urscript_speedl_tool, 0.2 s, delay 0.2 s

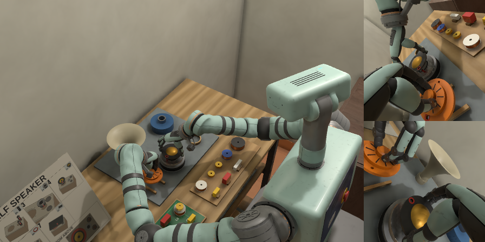R -49 1155 1018, -2 100 1, -94 -2 33, 73, tips 13 -3 105, 18 82 105, 3 83 105. L -116 1137 908, 0 100 0, -50 0 -87, 17, tips 12 -23 104, 17 -52 106, 4 -53 105. Base. Camera 1236, -1 70 72, 100 1 0

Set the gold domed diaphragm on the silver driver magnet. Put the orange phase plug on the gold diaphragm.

speedl(in_tool([0.002, 0.000, 0.021, 0.03, -0.04, 0.01]), a=5) # right
rq_move(70) # right
set_thumb([0.000, 0.000, 0.000]) # right
set_index([0.000, 0.000, 0.000]) # right
set_middle([0.000, 0.000, 0.000]) # right
speedl(in_tool([0.000, 0.000, 0.000, 0.00, 0.00, 0.00]), a=5) # left
rq_move(249) # left
set_thumb([0.000, 0.000, 0.000]) # left
set_index([0.000, 0.000, 0.000]) # left
set_middle([0.000, 0.000, 0.000]) # left
set_base([0.000, 0.000, 0.00])
